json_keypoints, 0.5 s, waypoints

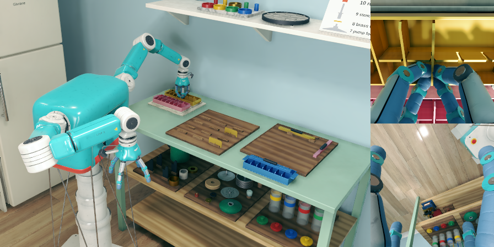R 391 -315 206, 0 0 -100, 0 100 0, 126, tips 0 -73 123, 72 0 123, 0 72 123, -72 0 123. L 165 774 49, 0 0 -100, 89 46 0, 1, tips 0 7 122, 7 0 123, 0 -7 122, -7 0 123. Base. Camera 989 -1382 1006, -31 84 -44, 93 36 2
{"right": {"points": [390.6, -314.6, 325.9, 390.8, -387.6, 205.9, 390.5, -241.5, 206.0], "thumb": [0.0, -72.6, 123.2], "index": [72.4, 0.0, 123.3], "middle": [0.0, 72.4, 123.3], "ring": [-72.4, 0.0, 123.3]}, "left": {"points": [165.2, 774.8, 168.9, 174.3, 779.3, 48.8, 155.8, 769.6, 48.9], "thumb": [0.0, 7.0, 121.8], "index": [6.7, 0.0, 122.7], "middle": [0.0, -7.3, 122.3], "ring": [-6.7, 0.0, 122.8]}, "base": [0.0, 0.0, 0.000]}

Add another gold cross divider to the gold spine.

{"right": {"points": [390.9, -314.6, 325.9, 391.0, -387.6, 205.8, 390.7, -241.5, 205.9], "middle": [0.0, 72.3, 123.3], "ring": [-72.3, 0.0, 123.3]}, "left": {"points": [165.0, 774.6, 168.7, 175.3, 779.8, 48.6, 154.5, 768.9, 48.7], "thumb": [0.0, 9.2, 122.0], "index": [8.6, 0.0, 122.9], "middle": [0.0, -9.6, 122.5], "ring": [-9.1, 0.0, 123.0]}, "base": [-0.1, 0.0, 0.000]}
